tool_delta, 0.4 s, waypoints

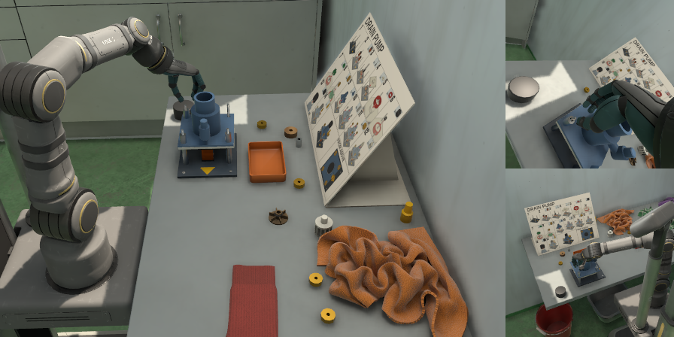R -166 677 1103, 2 100 3, 93 -3 37, 19, tips 13 24 104, 18 56 106, 4 55 105. Base. Camera 809, -1 63 77, 100 1 0

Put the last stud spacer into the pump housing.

R470557484501499530508t500496500i499505500m500505500 B500500500
